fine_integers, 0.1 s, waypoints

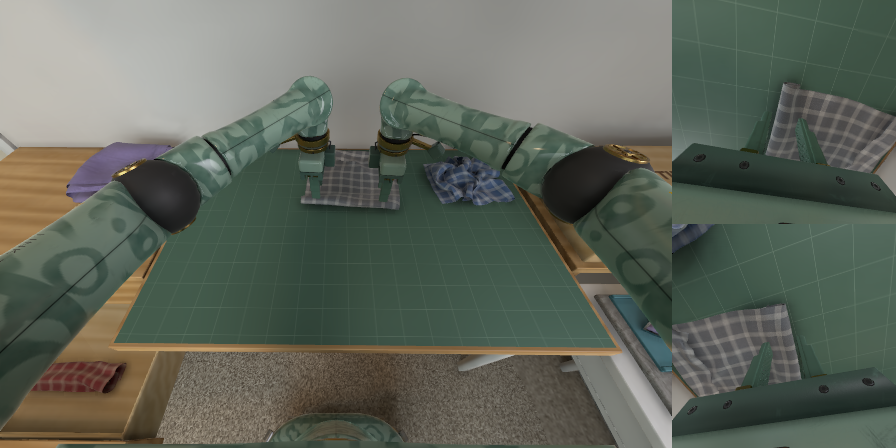R 618 -114 858, 1 1 -100, -100 7 -1, 35. L 629 47 857, 1 0 -100, 100 -7 1, 35. Base. Head 0 52. Camera 178 0 1282, 62 0 -78, 0 -100 0
61762,-11385,85818,-21361,22871,36,3504,62914,4741,85701,22899,21353,102,3463,0,0,0,17,9006

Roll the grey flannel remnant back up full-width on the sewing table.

61539,-11491,83593,-21316,22784,-124,3504,63016,4755,83480,22787,21349,229,3463,-11,1,-9,17,9019
